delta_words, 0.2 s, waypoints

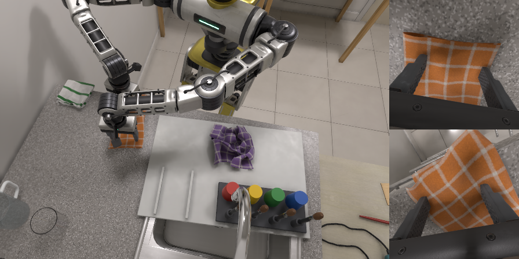R -235 827 541, -2 100 1, 92 2 -39, 75. L -229 827 394, -2 100 0, -100 -2 6, 77. Base. Camera 1011, 3 89 46, 100 -3 0

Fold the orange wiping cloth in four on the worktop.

R left 5 down 1 away 2 open 3 L left 6 down 1 away 1 open 3 B500500500
